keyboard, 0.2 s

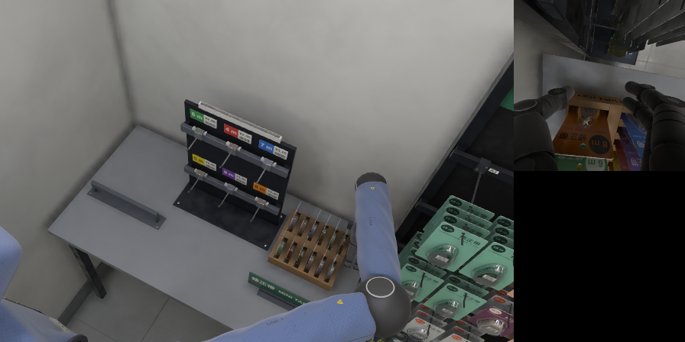R 447 1461 700, 8 100 -5, -34 -2 -94, 87, tips 0 -55 176, 15 53 178, -15 54 178. Base. Camera 1533, 6 82 56, 100 -8 0

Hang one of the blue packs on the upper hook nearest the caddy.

> a5 r22 s3 j1
